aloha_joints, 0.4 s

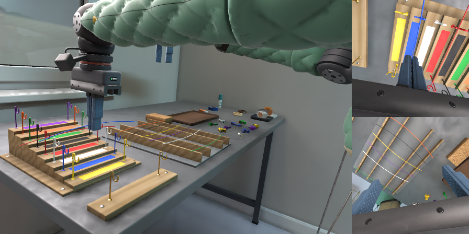R joints 122 74 -107 114 -77 99 -141, 646 -478 277, 0 0 -100, 0 -100 0, 110. L joints 91 3 -92 67 92 -88 100, 877 -204 114, 0 -1 -100, 59 -81 1, 1. Torso joints 505. Camera 894 342 254, -35 -91 -20, -94 34 8
[1.596, 0.052, -1.598, 1.167, 1.597, -1.540, 1.747, 0.00, 2.124, 1.297, -1.874, 1.982, -1.353, 1.720, -2.463, 1.00, 0.505]

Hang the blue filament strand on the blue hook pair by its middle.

[1.583, 0.047, -1.606, 1.159, 1.586, -1.537, 1.744, 0.00, 2.123, 1.296, -1.873, 1.982, -1.352, 1.720, -2.461, 1.00, 0.504]
